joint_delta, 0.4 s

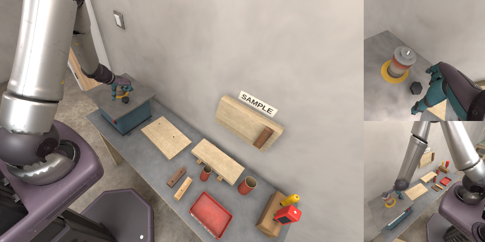R joints -17 43 25 115 77 -38 -50, 470 239 273, -1 0 -100, 100 -8 -1, 70, tips 15 -12 123, 15 102 125, 6 43 74, -10 40 66, -22 39 60. Torso joints 834. Base. Camera 96 -393 876, 54 35 -76, 61 -79 7

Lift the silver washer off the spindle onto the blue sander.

R527410539477651543277476t500519495i500488501m500500500r500500500l501500500 B500500500
